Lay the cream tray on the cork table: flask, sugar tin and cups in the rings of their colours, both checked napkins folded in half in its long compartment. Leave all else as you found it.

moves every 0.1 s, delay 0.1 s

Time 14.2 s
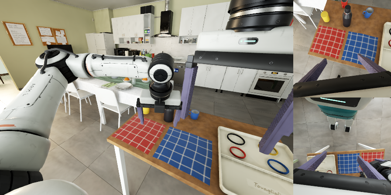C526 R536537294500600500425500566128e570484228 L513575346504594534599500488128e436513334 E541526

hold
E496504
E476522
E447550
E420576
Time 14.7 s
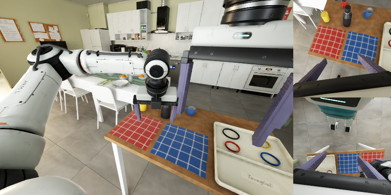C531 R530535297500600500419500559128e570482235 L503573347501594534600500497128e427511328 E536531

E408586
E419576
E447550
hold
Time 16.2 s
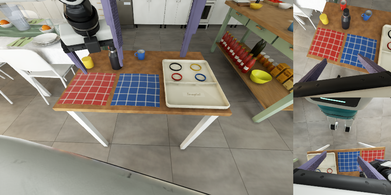C552 R502528308500600500403500525128e563475268 L458566344489594532594500534128e395504301 E514552

B555500500
B550500500
B541500499
B528500499
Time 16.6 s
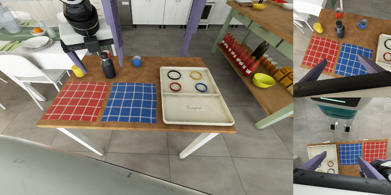C552 R502528308500600500403500525128e562474266 L458566344488594532594500534128e395504300 E514552

B512500500
L499498498501500500500 B501500493
B498500477
L501499500 B499500460
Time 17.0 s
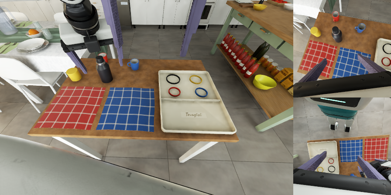C552 R502528308500600500403500525128e563475264 L458566344489594532594500534128e396504299 E514552

R503501502 L503501502 B500500447
B501500440
B501500440
B500500446
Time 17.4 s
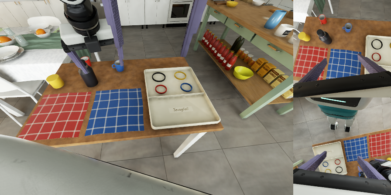C552 R502528308500600500403500525128e563475263 L458566344488594532594500534128e396504301 E514552

B500500458
B500500475
L499500500
R498500500 L498500499
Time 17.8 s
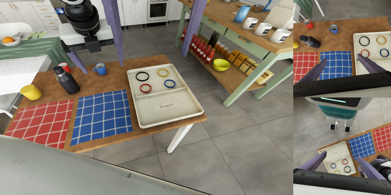C552 R502528308500600500403500525128e562475265 L458566344488594532594500534128e394504298 E514552

hold
L500500500
hold
hold
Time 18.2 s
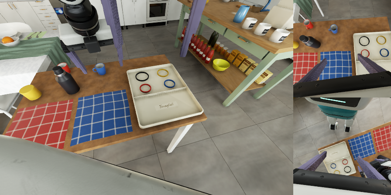C552 R502528308500600500403500525128e562475265 L458566344488594532594500534128e394504298 E514552

hold
R508504499500506501500 L483502502501496501478
R518507497499512502500 L465503504502493501500
R523509497499515503500 L453504504503490501500
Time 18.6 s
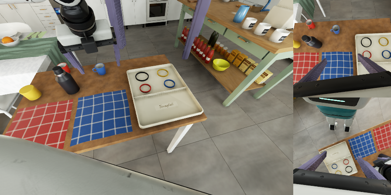C552 R506530308499600500406499533128e567474264 L450567345486593533592500539128e390507295 E514552

R525510497499516503500 L446505505504488503500
R526511496499517503500 L443505506504488503500e474516475
R526511496498518503500 L442505506503488503500
R527511496498518503500e526499487 L442505505503487503500
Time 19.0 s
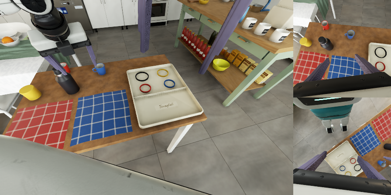C552 R517534306493600499418495557128e580475260 L425569347477591535583500555106e377515284 E514552

R526511497499517503500 L444506505503487503500
R526510497499517503500 L454504505503490503500
R527510497499518502500 L465503503502493503500
R527511497499518502500 L481501502502496502500
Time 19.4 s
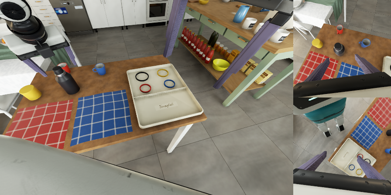C552 R529539305489599500437493577128e592475254 L405571349469589534574500567106e371523276 E514552

R526511497498517503500 L495500501501498501500
R527511497498517503500e521504483 L500500500
R527511497499517503500
R526510497499517503500
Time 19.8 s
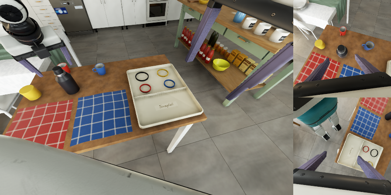C552 R541544303484599502460492591128e602478246 L403571349468588534573500569106e371523275 E514552

R526511497499517502500
R527511498499518502500
R527511497499518503500
R526511497499517503500e521515485
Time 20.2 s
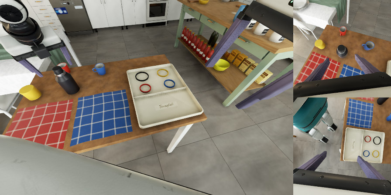C552 R553549302480598505486492599128e611482239 L403571349468588534573500569106e371523275 E514552

R527511497499517503500e520516486
R527511498498517503500e519517485
R527510497498517502500e520521486
R527511497499518502500e520524486
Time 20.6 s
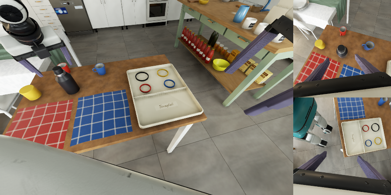C552 R564554301478597509513494599128e620490232 L403571349468588534573500569106e371523275 E514552

R527511498499518502500e519524485
R527511498499517503500
R527511497499517503500
R527511497499517503500e511521485
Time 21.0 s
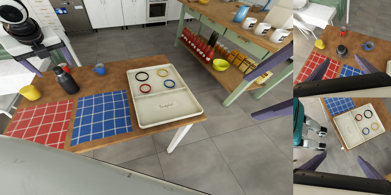C552 R576559300476596514540497592128e628500224 L403571349468588534573500569106e371523275 E514552

R526510498498517502500e511522486
R523509498499515502500e508518487
R518507498499511501500e505510488
R510504499499506500500
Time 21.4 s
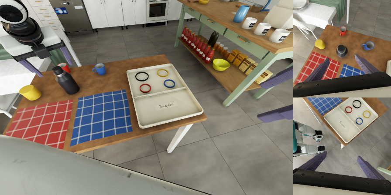C552 R586563299476596517559500581128e631508218 L403571349468588534573500569106e371523275 E514552

R503501500500502500500
hold
hold
L496512505
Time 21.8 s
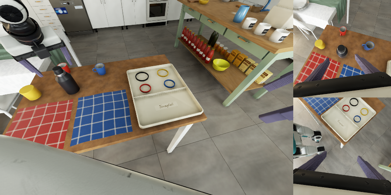C552 R587563299476595518561500580128e632508218 L403571349468588534573500569106e371523275 E514552

L491526511
L487534513
L487536514
L487537514
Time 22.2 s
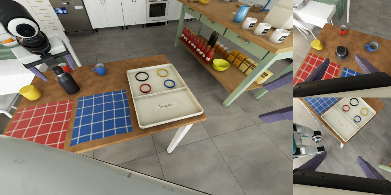C552 R587563299476596518560500580128e632508218 L399585355468588534573500569106e371526275 E514552

L487537514
L487535513
L489531512
L491524510
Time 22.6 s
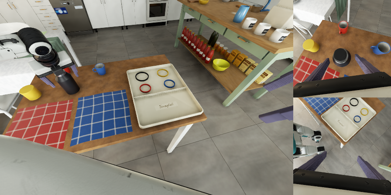C552 R587563299477596518560500580128e632508218 L393600360468588534573501569106e372528278 E514552

L493518507500500499460
L496510504500500499460
L499504502501501500460
hold
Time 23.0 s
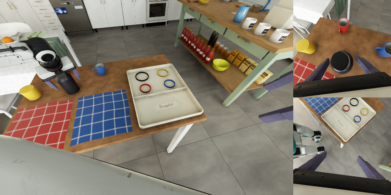C552 R587563299476596518560500580128e632508218 L391605363468588534573500568106e372528278 E514552

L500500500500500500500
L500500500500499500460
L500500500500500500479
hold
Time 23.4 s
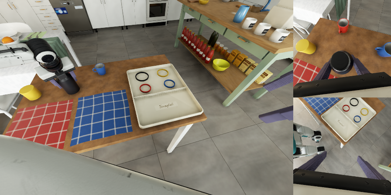C552 R587563299476596518560500580128e632508218 L391605363468588534573500568071e372528278 E514552

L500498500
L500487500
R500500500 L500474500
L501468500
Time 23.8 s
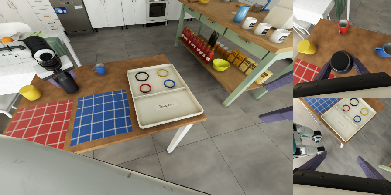C552 R587563299477596518560500580128e632508218 L391600362468588534573500568072e372528277 E514552

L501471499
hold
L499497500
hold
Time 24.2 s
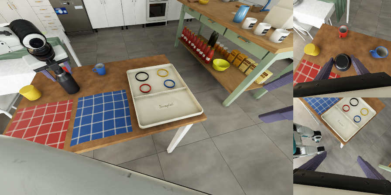C552 R587563299476596518560500580128e631508218 L391593363468588535573500568070e371527277 E514552

hold
L514498504500503500500
L529495509500507500500
L541492513500510500500e512486519
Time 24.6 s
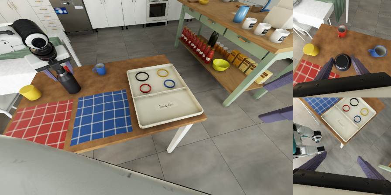C552 R587563299477596518560500580128e632508218 L397592364470588536576500564070e373526280 E514552

L546489513500512500500
L549488514501513500500
L551491514500513500500
L552493514500513500500
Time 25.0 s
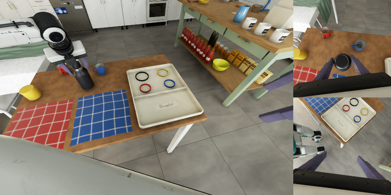C552 R587563299477596518560500580128e632508218 L418589370477589540587500549070e381520290 E514552

L552494515501514500500
L552496514501514499500e525491523
L552498514500513499500e528491523
L552499514500513500500e530494523
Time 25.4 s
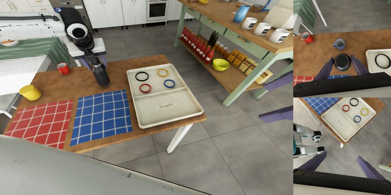C552 R587563299477596518560500580128e632508218 L441588377486589544595500530070e393517301 E514552

L553501514500514500500e530497521
L552502514501514500500e532498520
L552503514501513500500e532501518
L552504514501513499500e533503517
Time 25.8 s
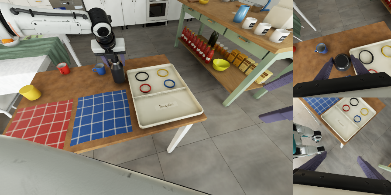C552 R587563299477596518560500580128e632508218 L464590383494589546599501510070e407516310 E514552

L553507514501514498500e533504515
L550506512500513498500
L544505510500511499500
L538507508501510499500
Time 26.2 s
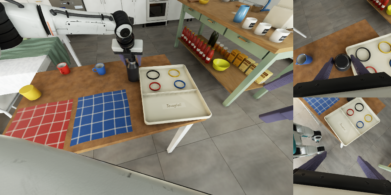C552 R587563299477596518560500580128e632508218 L485592389503589546600501491070e422518317 E514552

L531509506500508499500
L519510503499505499500
hold
hold
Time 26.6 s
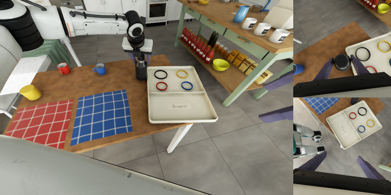C552 R587563299477596518560500580128e632508218 L493592392507588547599501484070e428520318 E514552

hold
L513507500
L527505502
L541503503e535505504
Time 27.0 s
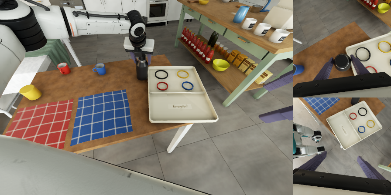C552 R587563299477596518560500580128e632508218 L499592393506588547599502484070e434521319 E514552

L544502504499500498500e541504502
L546503505e544508499
L543505505e547512498
L536508504e539512495
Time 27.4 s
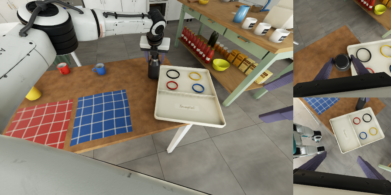C552 R587563299477596518560500580128e632508218 L517592395507588546599501484070e454524319 E514552

L527510502e530511495
L515510500
hold
hold
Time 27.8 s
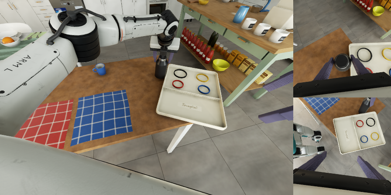C552 R587563299477596518560500580128e632508218 L524593397507588547599501484070e462526317 E514552

R504507513501506501460
R507513526502512501460
R509517533503516501460e500505513
R510519536504518501500
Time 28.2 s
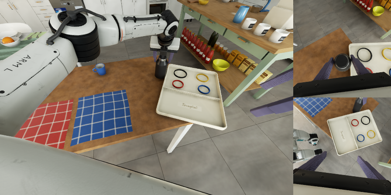C552 R590568308479595524572499569125e632509222 L524593397507588547599501484070e462526317 E514552

R510519538505518501460
R510519538505518501460
R511519537505518501460
R511519537505518501475
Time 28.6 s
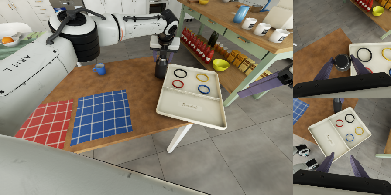C552 R593575322484593533586497550054e631509228 L524592397507588547599501484070e462526317 E514552

R511519538505519502500e495504522
R511519538505519502500e494505524
R512519537505518501500
R512519537505518501500
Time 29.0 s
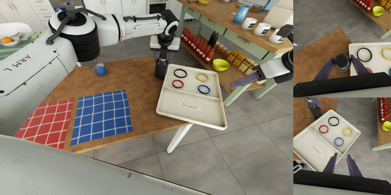C552 R598584340494590543598497521040e627511241 L524593397507588547599501484070e462526317 E514552

R511519537504519501500
R511519537504519501500
R512518537505518501500e487511527
R512519536505518501500e486515527
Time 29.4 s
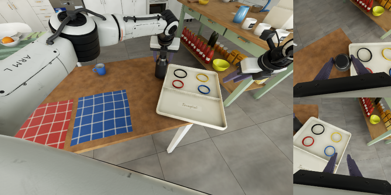C552 R603592356505587549600498493040e621514254 L524592397507588547599501484070e462526317 E514552

R511522534504516501500
R510525531504513500500
R508525524503508500500
R506522517501504500500
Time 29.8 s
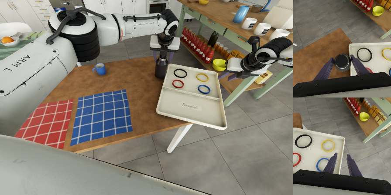C552 R607602368514585551597500474040e614521265 L524592397507588547599501484070e462526317 E514552

R503513509
R501505503
hold
R501501501
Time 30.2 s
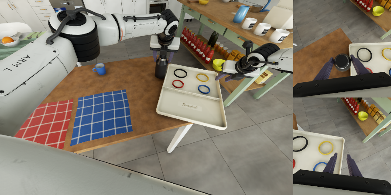C552 R608606371514585551596500473040e613523267 L524592397507588547599501484070e462526317 E514552

R501502501500500500490
R502510501
R502519500
R502521500
R501517501
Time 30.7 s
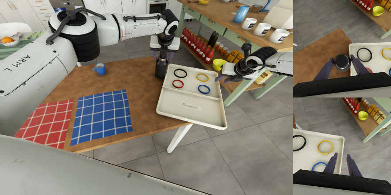C552 R608611370514585550596500473030e612526268 L524592397507588547599501484070e462526317 E514552

R501510501
hold
hold
R500501500500500500470
